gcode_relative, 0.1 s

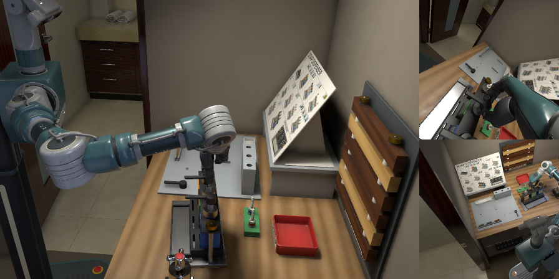R 528 -386 197, 2 0 -100, 15 99 0, 17, tips 15 30 124, 24 61 125, 7 63 126, -10 43 56, -22 42 51. Base. Camera 357 -1204 750, 18 86 -47, 98 -19 2

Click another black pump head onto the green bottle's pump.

G91 G1 X0.7 Y0.0 Z-2.3 A0.0 B0.0 C0.0 S2.4
